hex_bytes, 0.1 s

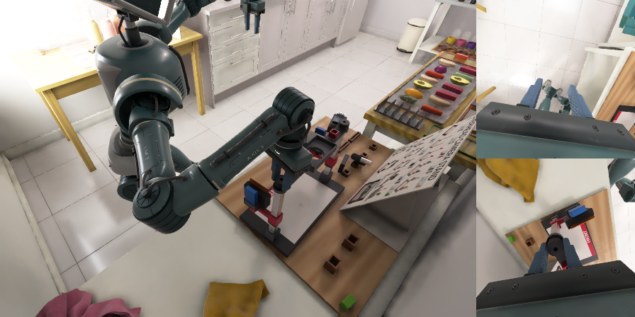R 104 489 406, 1 100 -1, -54 2 84, 30. L 64 442 1273, 1 100 0, 65 -1 -76, 50. Base. Camera 1544, 0 71 70, 100 0 0

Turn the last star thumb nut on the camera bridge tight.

80080180081A808A7CC6C8008008008008008008B1800800800
